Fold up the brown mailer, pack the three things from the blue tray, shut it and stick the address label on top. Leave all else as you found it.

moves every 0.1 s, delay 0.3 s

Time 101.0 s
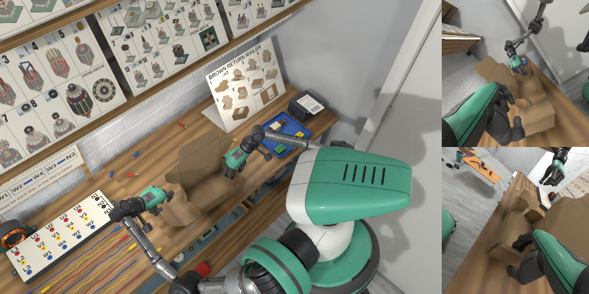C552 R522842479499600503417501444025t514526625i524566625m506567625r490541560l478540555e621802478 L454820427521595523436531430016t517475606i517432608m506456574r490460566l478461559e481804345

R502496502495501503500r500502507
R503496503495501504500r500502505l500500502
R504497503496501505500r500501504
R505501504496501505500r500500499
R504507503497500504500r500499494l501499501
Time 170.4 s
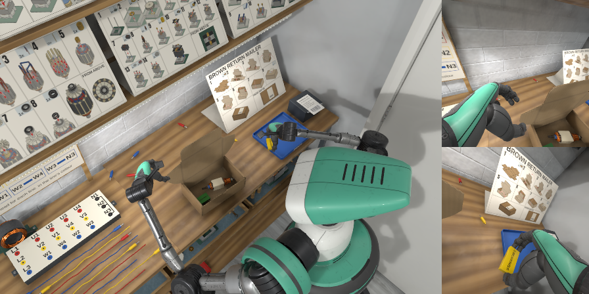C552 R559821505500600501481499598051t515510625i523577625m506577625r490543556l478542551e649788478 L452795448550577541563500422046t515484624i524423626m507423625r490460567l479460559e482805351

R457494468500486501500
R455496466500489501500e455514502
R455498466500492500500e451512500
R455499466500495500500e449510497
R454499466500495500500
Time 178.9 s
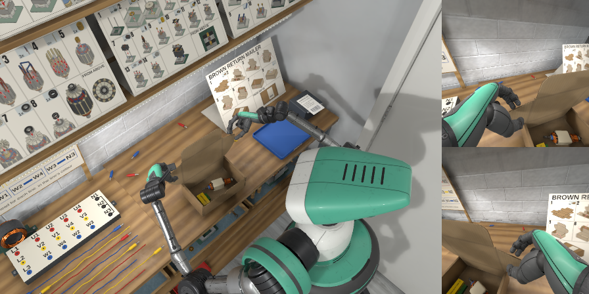C552 R519804502451577459436500576023t515527624i524566626m506566625r490540566l479539559e631803476 L460805453549577542565500424024t515473624i524434625m506434625r490460566l478461560e488811350

R497504497t500505500i500494500m500495500 L503504502t500495500i500503500m500505500
R495508495 L505508504
R495507496t500505500i500494500m500495500 L505507504t500495500i500503500m500505500
Rt500504500i500493499m500495500 Lt500496500i500504500m500505500
Rt500504500i500493499m500495500 Lt500496500m500505500
Rt500504500i500494500m500495500 Lt500496500i500504500m500505500
Rt500504500i500501500m500495500 Lt500496500i500504500m500505500
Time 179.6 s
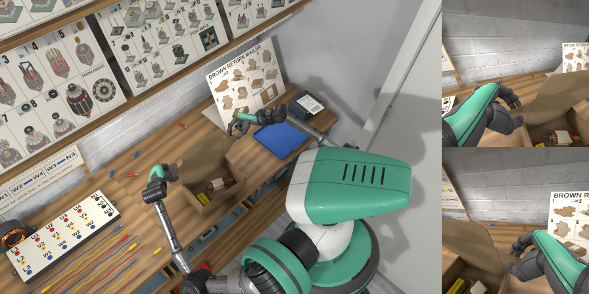C552 R517807501451577459435500576014t515532624i524560626m506561625r490540566l479539559e630804475 L461808454549577542565500424016t515468624i524437625m506438625r490460566l478461560e489812350

Rt500504500m500495500 Lt500496500i500504500m500505500
Rt500505500m500495500 Lt500496500i500504500m500506499
Rt500505500i500501500m500499500 Lt500496500i500504500m500500499
Rt500509497i499495499m500496498r500500499l500500499 Lt500501500i500504500
R501500499500501500500t502517493i498490497m499491495r500500497l500500497 L500500499500499500500i500504500
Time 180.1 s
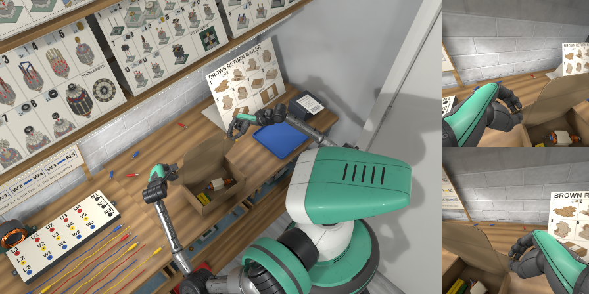C552 R517807501451577459436500576003t515537625i524557625m506554626r490540566l479539559e630804475 L461808454549577542565500424003t515462624i524443625m507446626r490460566l478461560e489812350

R502500497500508500500t503524488i497487495m499486492 L502500498500492500500t500495498i499502499m500504499
R504499495500515500500r500500497 L505500495500484500500t501484495i498505497m499508497r500500498l501500498
R505499492499520500500m498485492r500500497l501500498 L507500494500480500500t502475490i497509495m499511495r500500497
R505499491499521500500l501501498 L508500493500479500500t503475489i497511495m499513493l501500497
R504499490499521500500r500500497l501501498 L508500494500479500500r500500497
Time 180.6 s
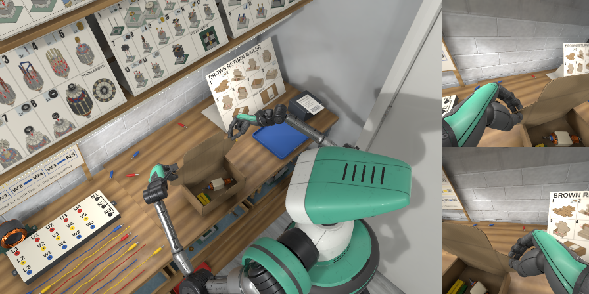C552 R517807501449577461438500579000t516540624i523553625m507554626r490540564l479540557e631805474 L461808454547577544568500426001t515462624i524447626m507445625r490460566l478461560e489813349

R503499490500520500500r500500497l500500498 L508500495500479500500m498514493r500500497l500500498
R502499490500520500500 L509500497500479500500l500500498
R501499490499521500500i499492497m498484491r500501497l500500498 L510500497500479500500m495515492r500500497l500500498
R500499489499521500500 L511501498500480499500
R499499488499520500500e478508495 L511501499500480499500t505478490i498509496m496516491r500500497l500499498
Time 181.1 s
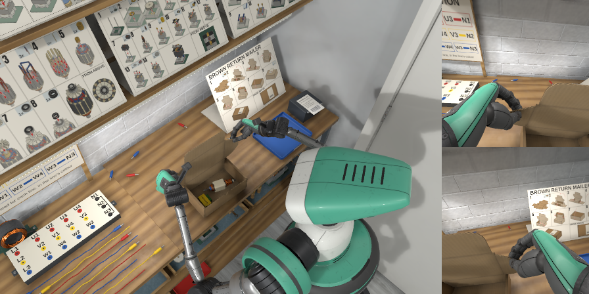C552 R519807497439577481470500595000t514541623i522552624m507554626r490540560l479540554e632809470 L464807452529576558589501455000t515459624i523447624m510445625r490460562l479461556e496819345

R498500487500520500500t506522491m498482490r500501499l500501499e475507495 L512501500499480500500
R497500487500520500500e471507495 L512502501499480500500
R495501487499519500500e469507493 L511503501499480499500t508477490m504515492r499499498l500499498
R494500489499517499500t506523490m500484490r499501499l500501499 L510503502499483499500
R495500492499511499500 L507503502499489499500
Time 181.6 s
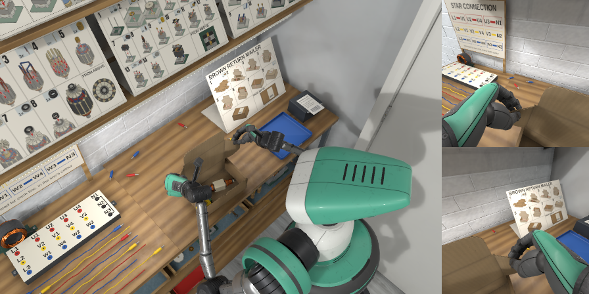C552 R520806493436576507510499600000t514541623i523552625m506554626r490541557l479541552e620815466 L468807451504576565600501493000t512459623i522447624m501446625r491460558l479460553e504823351

L504502502t505478490i499511496r500498499l500499499
hold
hold
hold
R498501494500502500500t504519492i498492497m499488494r500501500 L506502502500498500500t502482493i498507497m498512493
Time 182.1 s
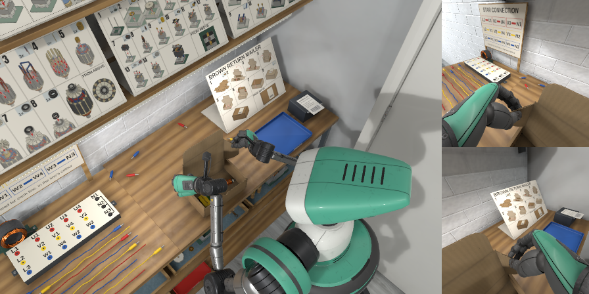C552 R519806491438576519530500595000t515540624i523553625m506553625r490542556l478542551e612816464 L471807451491576564599500514000t515458624i523446625m507446625r490459556l478459551e507824356

R497502489501505501500t503516494i499494498m499490495 L511503502501495501500t502485494i498506497m498511494e501500501
R497503486502506502500t503514495m500491496 L515505502502493502500t502487495i498505498e503501501
R496504485502506502500t502512496i499494498 L515506502502494502500t501489496i498505498m498509495
R496505484503505502500t502512496i499494498m500492496 L516507502503495502500t501490497i499505499m499508496
R497507484504503503500t501511496i499494498m499493496 L516509500504497503500t500491497
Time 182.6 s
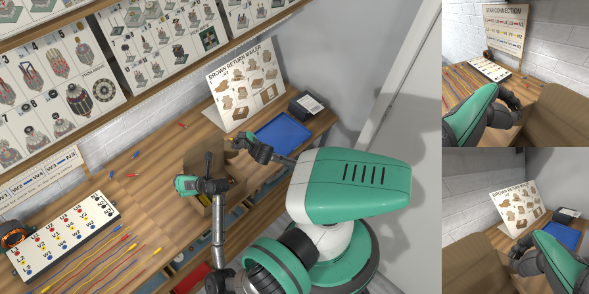C552 R519807489438576522533499594000t516540624i523554625m505553625r490542556l478542551e611817463 L472807451488575565598501517000t516458624i524445625m507446625r490458556l478458551e507824357

R501510484506501504500i499494498m499495497 L516512496505499505500i499506498m500506497
R506513483507500506500t499511496 L515515492506501506500t498491497m500505498
R508516483508499506500m500497498 L513518490507501507500t497491497
R508518485508498506500t498511496m500497499e526504497 L512520489507502507500t496491497i499507498m500504498
R508520487509496506500e529501499 L511522490507503507500
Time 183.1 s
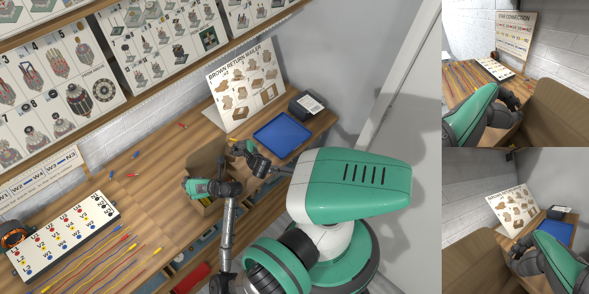C552 R519808483436569533542495591000t518538625i524555626m506550624r490543556l478542551e610819460 L479809450478569569596505526000t518460624i525442626m506448624r490458556l478458551e511826353

R508521489509495505500e532498500 L508524490507505507500
R508523491509492504500e534495501 L506525490506508508500
R508523493510490503500e535491504 L504525491505510509500t495492497e490489457
R506524494509489501500t497511496m499498499 L504526493503510508500e488488464
R504522495507489500500 L503524495501510507500e489487471
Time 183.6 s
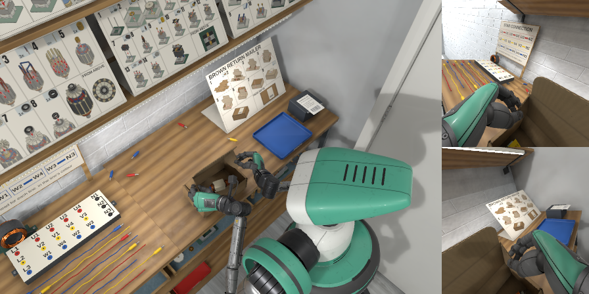C552 R524815476427555541541486590000t518538625i524556626m507550625r490543556l478542551e624821458 L484816444471555578596514526000t518460624i525442626m507448624r490458556l478458551e514829335

R502522496505489498500 L501524496499510505500e491489477
R501521497504490497500m500499499 L501522498498510505500t495490496m499502499
R499515498503493497500 L500517499498507503500
Rm500501500 Lm499500500
Lt494488496m500499501
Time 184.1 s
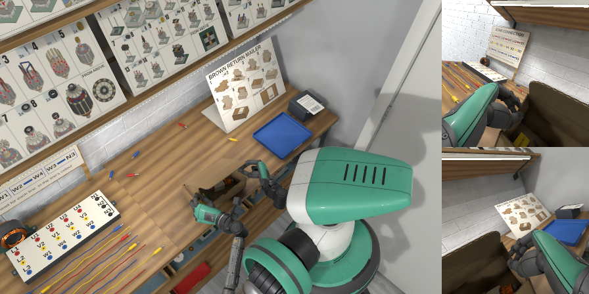C552 R528825473419546536527475593001t517537625i524557626m506550624r490543556l478542551e638816461 L487825439477546586596526512002t518462625i525441626m506449624r490458556l478458551e510823319

R498503500t497510497m500498499 Lt494490497m500501500
hold
Rt499504499i499495499m500499500 Lt497495498i499505498
Rt501500500i500501500m500501500 L500504502t500500499i500499500m500499500
R497502500t500499500m500502500 Lt500501500
Rt500498500i500502500m500503500 Lt500501500i500498500m500498500
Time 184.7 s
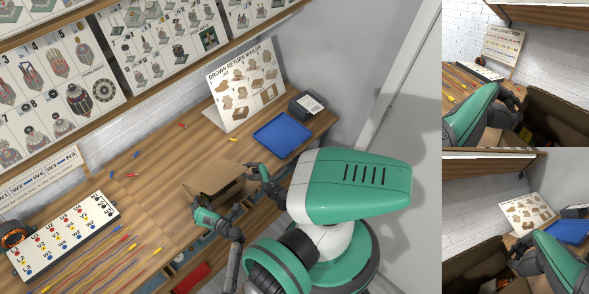C552 R529828473418546533522472593000t516539624i525558627m506549624r490543556l478542551e641814461 L487828439480546587596528507003t517463625i525440627m506449624r490458556l478458551e509822316

Rt500497500i500502500m500503501 Lt500502500i500498500m500497500
Rt500497500i500502500m500503501 Lt500503500i500498500m500497500
Rt499492500i499506499m500511501r500499502l501498502 Lt499508500i499495499m500490501r500500503l500502503
R500501500500500500500t499487500i500512498m500516501r500498506l500499503 Lt498512499i499490498m500485501r500501504l500501503
Rt498483500i500517497m500520501r500499505l501498506 Lt498515499i498486497m500481501r500502507l501502506
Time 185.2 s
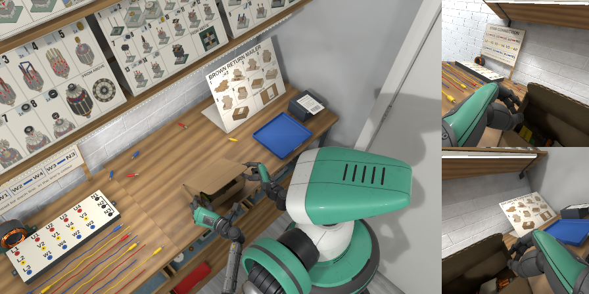C552 R528828473418547533521472593005t517537625i525562627m506552624r490543556l478542551e641814461 L487829439480547586596528506008t517464625i525436627m506447624r490458556l478458551e509822316

Rt499482499i499516498m500519500r500499503l500500504 Li499492499l501501503
Rt499481500i499514500m500519500r500500502l500499502 Lt499506500r500500504l500500502
Rt500481500i499514501m500518500r500500502l500500502 Li500502501r500500502l500500502
Rt500482500i500514501m500518500r500500502 Lm501499500r500500502
Rt500489500i500510500r500500502
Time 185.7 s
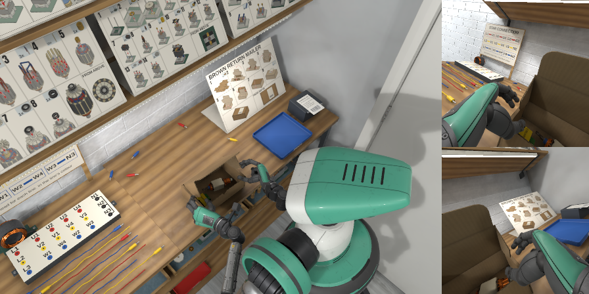C552 R528828473418547533521472594042t515519625i525579625m506574626r490541561l478540556e641814461 L487830439481547586596528506039t516480624i524423625m506427625r490459562l479460556e509822316

Rr500500502l500500501 Lr500500502l500500501
Rr500500502 Ll500500501
hold
Rl501500501
R507495500500498498500 L500494493498502500500l501501501
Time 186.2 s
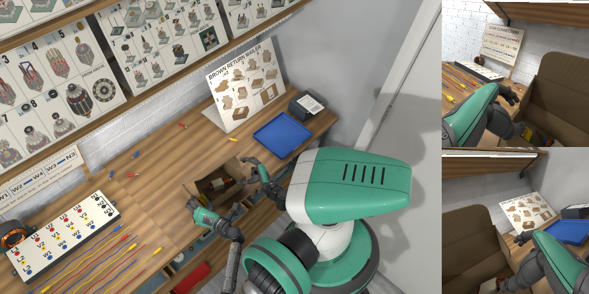C552 R528828473418547533521472594085t515496625i524597625m506597625r490541565l478540558e641814461 L487830439481547586596528506042t515482624i523425625m507425625r490459566l478460558e509822316

R521487499501494496500l501499501 L499485481494504500500
R527482502502489494500 L496480476490507500500
R523483508503485491500 L492481483487510500500
R515487513503483490500 L488485491485512500500e464465489
R511489516504482491500 L486486495484512500500e464463494
R509490516504481493500 L486487496484512501500
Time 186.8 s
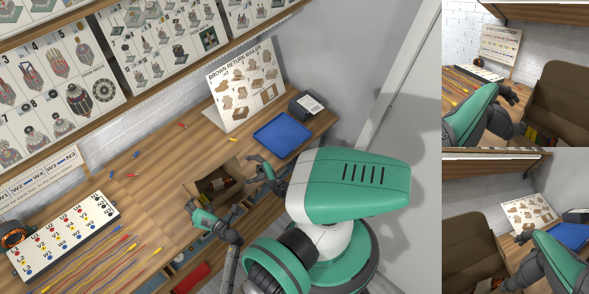C552 R534824473418551527513470595086t515496625i524597625m506597625r490541566l479539560e649807465 L486825433485553583596528499042t515482624i523425625m507425625r490459566l479461560e504816310

R507491514505481496500 L488486496484512501500
R504492512506481500500 L489486497484512500500
R501494511506481504500 L489485499484512500500
R500498509504484504500 L491486501486510501500
R499500506502489503500 L495490502491506501500
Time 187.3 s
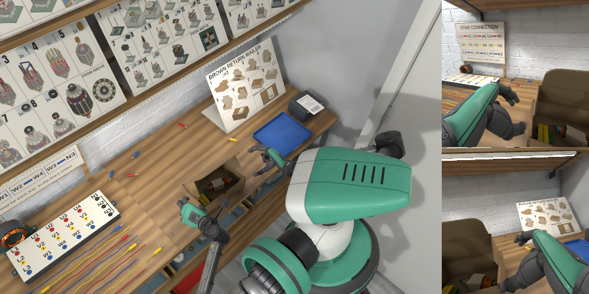C552 R540819479420560506479464591086t515496625i524597625m506597625r490541566l479539560e663779473 L481819430500574568593525472042t515482624i523425625m507425625r490459566l479461560e488799306

R499500503502494503500 L499493503495504501500
R500499502501496503500 L500494503497503501500
R500499501501497503500 L500494503497503501500
R499499502501497502500 L499495503496502501500
R497500500501496502500 L499495503496502501500
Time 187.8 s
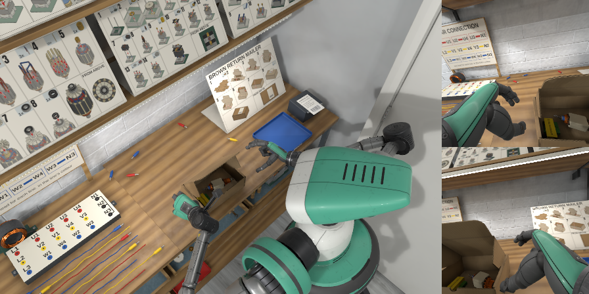C552 R540817483417556490461456581086t515496625i524597625m506597625r490541566l479539560e666770473 L477814429508585551587519455042t515482624i523425625m507425625r490459566l479461560e481791309

R496499499501495502500e503510496 L499494503497502501500
R499499501501496502500e506516491 L499494502497502501500
R500500503501496503500e510526484 L500493504496503501500
R500499505502496504500 L501491506495503502500
R500498505502495504500 L501489508495503503500
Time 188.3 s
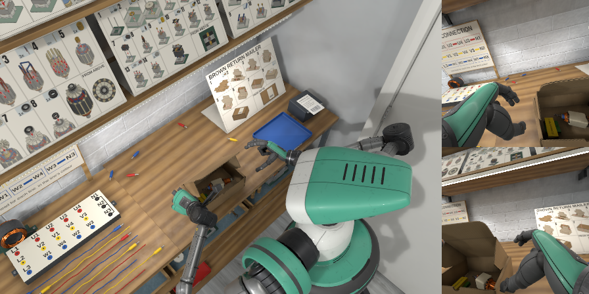C552 R538817483416552485457453577086t515496625i524597625m506597625r490541566l479539560e666771473 L477811431508589546585518450042t515482624i523425625m507425625r490459566l479461560e479792313

R502500506502496503500 L501489509495504503500
R501500507502496503500 L501488508495504503500
R500501505502495503500e470584426 L501488509494504503500
R498502504502491505500e456569440 L502482513492505504500
R495500504503487508500e455544469 L502475520488508506500
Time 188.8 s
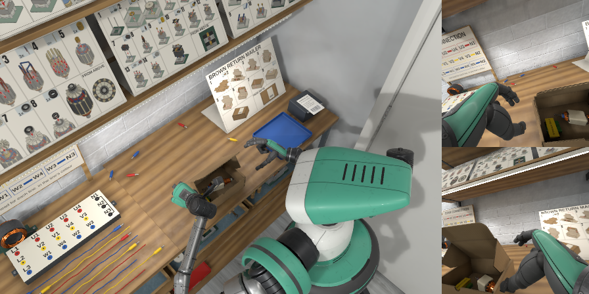C552 R538816484415548479453448571086t515496625i524597625m506597625r490541566l479539560e669801451 L477807434507593537581516443042t515482624i523425625m507425625r490459566l479461560e476793323

R495498503503489508500e469524489 L503470525486510508500
R498498502501494505500 L505468527485510508500
L513471529487509507500
L523476533489507506500
L533486535493504504500
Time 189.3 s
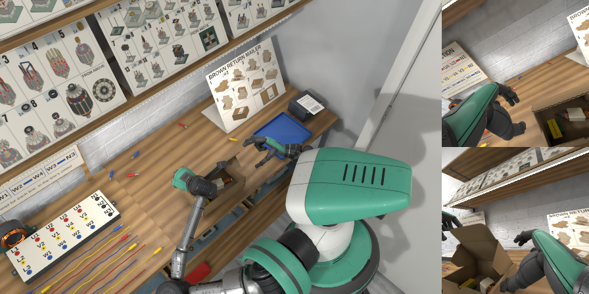C552 R536816486414541468449440562086t515496625i524597625m506597625r490541566l479539560e654822434 L477797441502598521573513433042t515482624i523425625m507425625r490459566l479461560e473790339

L540494536e514489548
L543500536
L542500535
L530500524
L513499511
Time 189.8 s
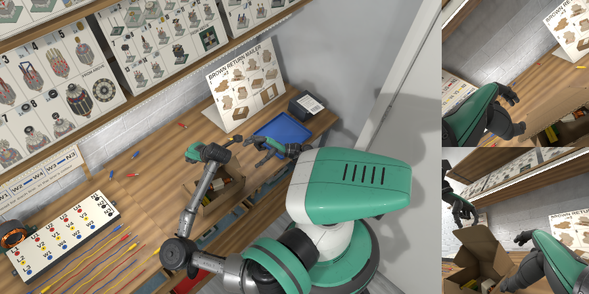C552 R536816486414539467449440561086t515496625i524597625m506597625r490541566l479539560e653823434 L489788457495600505565507424042t515482624i523425625m507425625r490459566l479461560e475782368

hold
hold
hold
hold
hold
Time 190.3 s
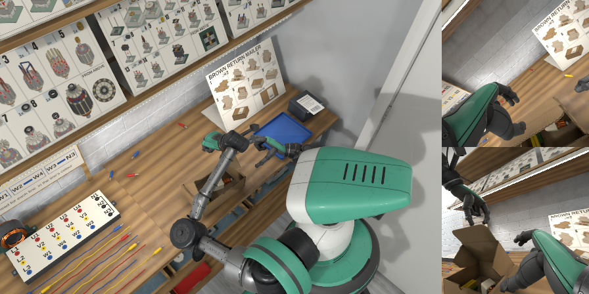C552 R536816486414539467449440561086t515496625i524597625m506597625r490541566l479539560e653822434 L501788467495600505565507424042t515482624i523425625m507425625r490459566l479461560e481780380

hold
L500499500
hold
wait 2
R488503496500499499500 L500504500
R475506492 L499508500
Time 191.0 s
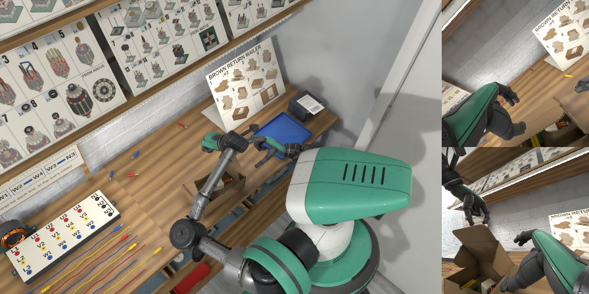C552 R536816486414539467449440561086t515496625i524597625m506597625r490541566l479539560e653822434 L501788467495600505565507424042t515482624i523425625m507425625r490459566l479461560e481780380

R469509490500499499500 L499511499
R469510490499499499500 L498511499500499500500
R471510489 L499511499
R473509488 L499510499
R483506492 L500506499
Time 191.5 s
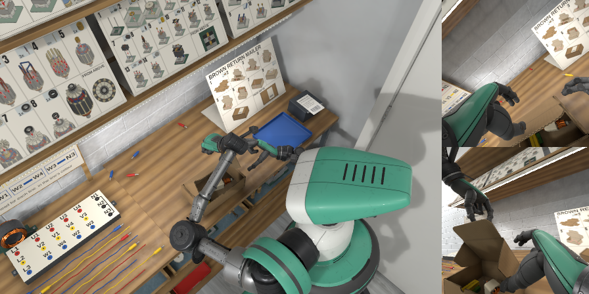C552 R527819483415540465447441561086t515496625i524597625m506597625r490541566l479539560e649823437 L501791467495600506565507424042t515482624i523425625m507425625r490459566l479461560e481782379

hold
hold
hold
Rt500504500i500494500m500495500
Rt500510500i500489500m500489500 L500500500t500501500
Rt500510500i500488500m500488500
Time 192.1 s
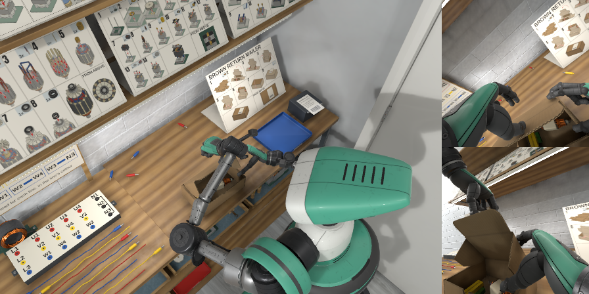C552 R518822479416541465446441561086t515496625i524597625m506597625r490541566l479539560e643825440 L500794467495600505566507425041t515481624i523425625m507425625r490459566l479461560e481784378

Rt500509500i500501500m500488500
Rt500509500m500503500
Rt500509500
Rt500508500
Rt500503499i500496500m500493499l500500499
R500500500t500509499i499491501m500487499r500500497l500500498
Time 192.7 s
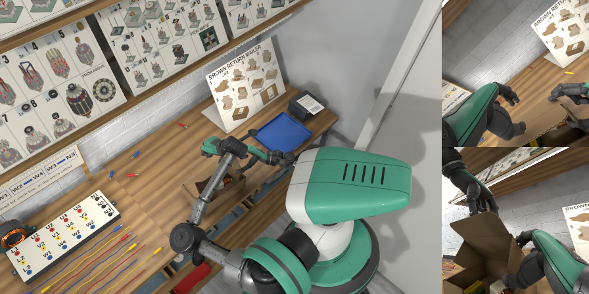C552 R518822479416541465447441561065t515509625i524591626m506587626r490541566l479539560e643825440 L500794467495600505566507425042t515482624i523425625m507425625r490459566l479461560e481784378

Rt501517497i499487500m500484498l501500497
Ri499490500m500487498r500500497
Rt501520497i499488500m500484498r500500497l501501497
L501500499
Rt500519497r500500497l500500498
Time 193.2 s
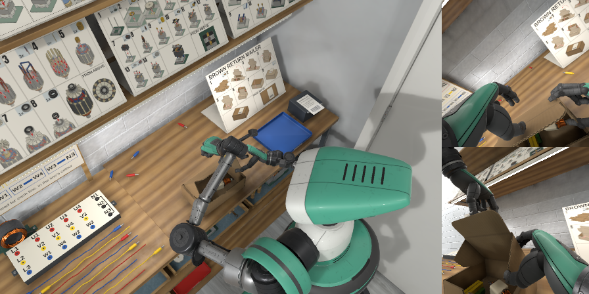C552 R518822479415540465447441561057t516515624i523588626m506588625r490541563l479539557e643825439 L500794467495600505566507425042t515482624i523425625m507425625r490459566l479461560e481784378

Rr500500497l500500498
hold
Rr500501497l500501498 L501501500
hold
L502502498
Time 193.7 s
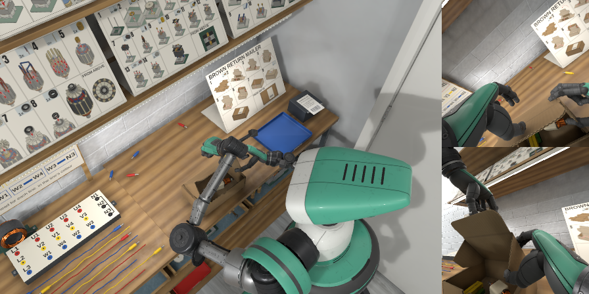C552 R518822479415540466447441561056t516516624i523588626m506588625r490540560l479540554e643826439 L500795467495600505566507425042t515482624i523425625m507425625r490459566l479461560e481784378

Rt499518497r500501499l500501499 L505504494
L507508492
L508510491t500501500
Ri500489500r499501499l500501499 L507512492
L506515493t500504501
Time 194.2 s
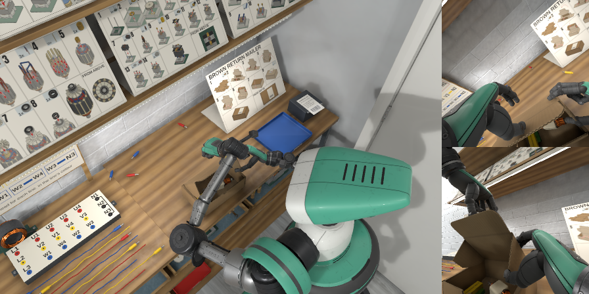C552 R518822479415540466447441561056t516516624i523588626m507588625r490541557l478541552e643826439 L501795466495600506566507425041t515481624i523425625m507425625r490459566l479461560e481785377

L504518495t500506501e498506493
Rt502520497i499492499m499486498 L503520496500500501500t500508501
L501520497502499502500t500508501
L500519499504500504500t499508501
L499518501505500505500
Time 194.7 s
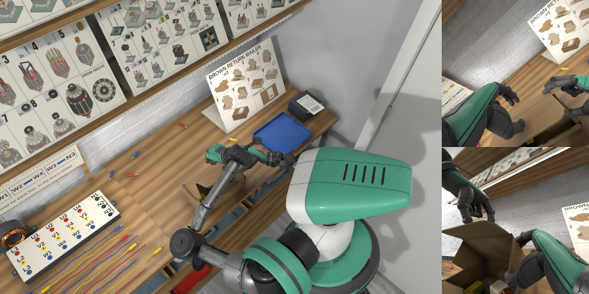C552 R518822479415540466448441561057t514514624i524586626m507587625r490543556l478542551e643826438 L505800462495600506565507425037t515477624i523425625m507425625r490459566l479461560e481788374

L498517503506500506500
L496517504503500503500t499506501
L493516507498500499500t499503500
Rt503521497m500487498 L491514509493500494500t500501500
L492512509490500491500t500499500
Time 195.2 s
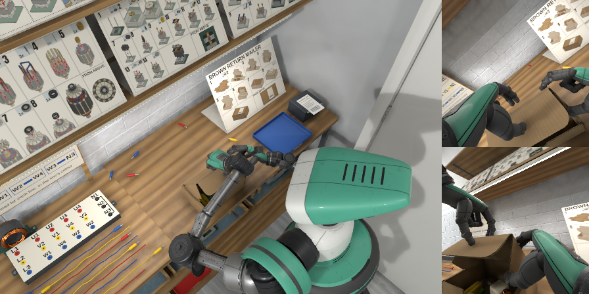C552 R518822479415540466448441561057t514514624i523586625m506586625r489543556l478542551e643826438 L504808463490599512565516426044t515484625i523425625m507425625r490459566l479461560e480792371

L493511507488500489500t500496500
Rt504522497 L493509507487500489500t500494500
L495507505489500491500t500493500
L497504503t500491500
Lt501495500i500502500m500501500
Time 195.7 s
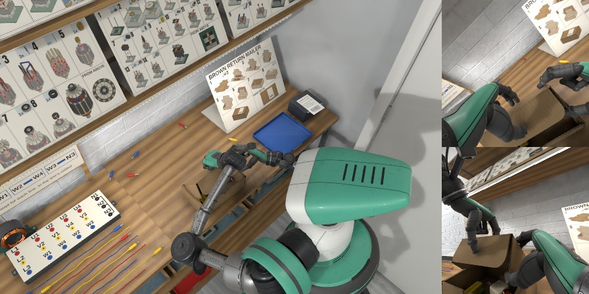C552 R518822479415540466448441561057t514514624i523586625m506586625r489543556l478542551e643826439 L502814466500600500566500425049t514489625i523425625m507425625r490459566l479461560e482792373

Rt501520497m500486498 Lt501491499i500504499m500504499r500500498l500500499
Lt501492499r500500497l500500498
Rt501515498i500493500m500489499
Rt500505500i500498500m500496500 Lr500500498l500499498
Rt500499500i500501500m500501500
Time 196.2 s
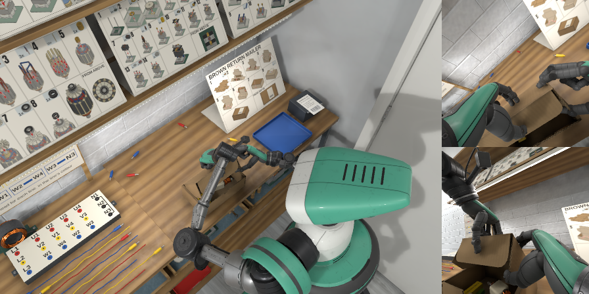C552 R518822479415540466448441561056t516515624i523587625m506587625r489543556l478542551e643826439 L501815467508599491565488425048t514488625i524426625m507425625r490459566l479461560e483791376

Rt500499500i500501500m500501500
Rt500499500i500502500m500501500
Rt500498500i500502500m500502500
Rt500493500i500505500m500505500r500499501l500499501
Rt500485500i500508500m500510500r501497503l501497503
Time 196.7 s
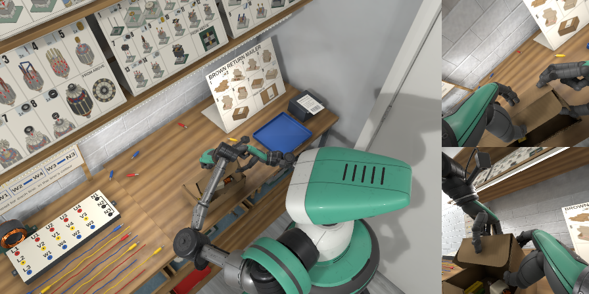C552 R518822479415540465447441561060t515513624i523588625m506589625r489543556l478542551e643826439 L501816467508599491565488425046t515487624i524427625m507425625r490459563l479460557e483791376

Rt500488500i500505500m500507500r500498506l501497504
Ri500501500m500502500r500499504l500500504
Rm500497500r500500503l500500503
Rr500500502
R503498501r500500502l501500502
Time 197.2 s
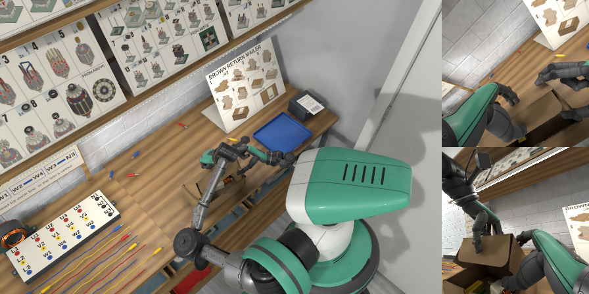C552 R519822479416541465447441561081t515501625i523596625m506598626r490540559l478540553e643825440 L501816467508599491565488425046t515487624i524427625m507425625r490459563l479460557e483791376

R519491508501501499500r500500502e512495498
R537485516r500500502l500500502
R547485523503503497500r500500502
R548489526505506495500r500500502 L500502500500500501500
R548492528507508494500r500500502l501500501e531483495 L502506496505500504500
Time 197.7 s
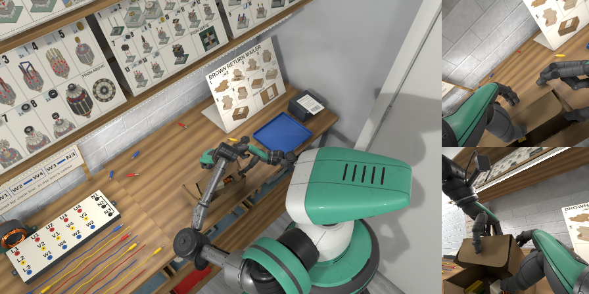C552 R521821480416541465446441561081t515499624i523595625m506595626r490540563l478540557e645825439 L501816467508599491565488425046t515487624i524427625m507425625r490459563l479460557e483791376

R548494529507509493500e527484491 L505510492510499509500e494508484
R547495529507509492500e524485490 L507513490513499512500
R547495529508509492500l500499501 L507513490514500512500
R547496529508509492500 L507515490514500512500
R547496530508509492500 L507515491514500513500
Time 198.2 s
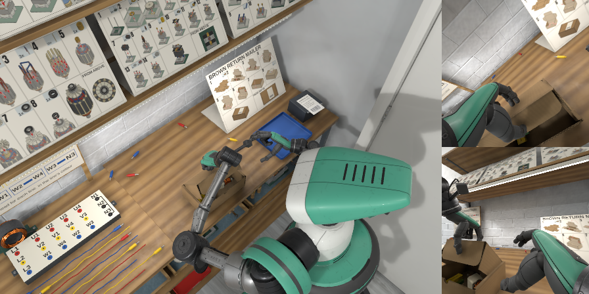C552 R545815494416550478448440561081t515499624i523595625m506595626r490540566l479540559e661817437 L502817466502600498566497425045t515487624i524427625m507426624r490459563l479460557e482793373

R547495530508509492500 L506514492513500512500
R547496529508509492500 L506513493512500511500r500500499l500500499
R547496529507510493500e507495490 L505511493512499510500
R544496527507509493500e504497492 L505510493511500509500t500494500i500504500m499505500
R528498518505506495500 L503507495507500506500r500500499
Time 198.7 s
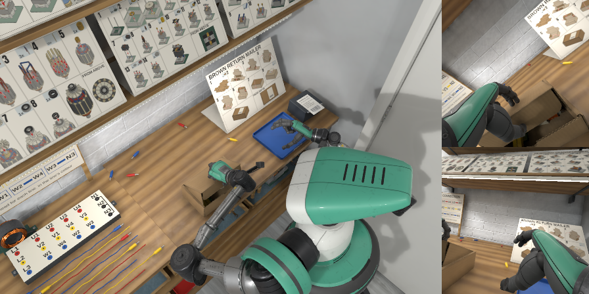C552 R568813509422563499449438561081t515499624i523595625m506595626r490540566l478539560e670810432 L505823462481596522563529428044t515485624i524427625m507426625r490459563l479460557e481798364

R511499507 Li499505500
L499502500m500504499
Li499504499r500499499l501500499
Lt499494499r500499498l500499498
Lt499496499i500502499m500503499
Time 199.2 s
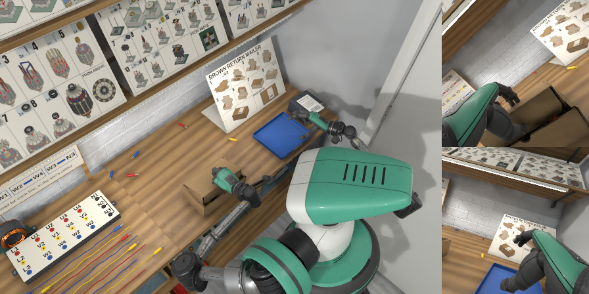C552 R585812521429569514451437560081t515499624i523595625m506595626r490540566l478539560e673808429 L507826460469589535558547433043t515484625i524427625m506426625r490459562l478460556e482801359

Lt499497499i500502500m500502499
R498500500 Lt499498500
Lt499496500m500503499r500500501l501501501
Lt499493499i500504499m500504499r499500500l501500500
Lr499500499
Lt499492499m500505499
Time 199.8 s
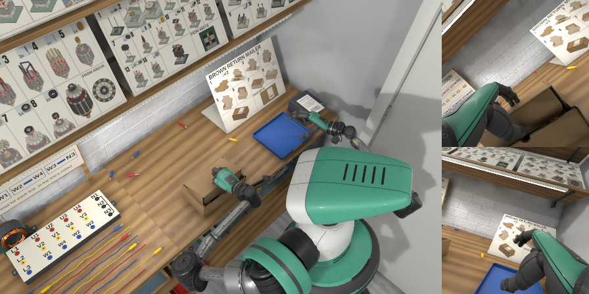C552 R584812521429569514451437560081t515499624i523595625m506595626r490540566l478539560e673808429 L507826460470589535559546433044t515486624i524427625m506426625r490459560l478459554e482802359

Ll500500499
R504500503500502499500t500504500i500495500m500496500 L500501499499500499500t499496500i500502500m500503500
R515498509502508496500t500510500i500489500m500490500 L501502498497500498500t500499500i500501500m500501500l500500501
R525497516504514493500t500511500i500488500m500489500 L502503496494500495500t500501500i500499500m500499500r500500501l500500501
R529496518505517492500t499511500i500488500m500488500 L503504495490500492500t500501500i500499500m500499500e499497504
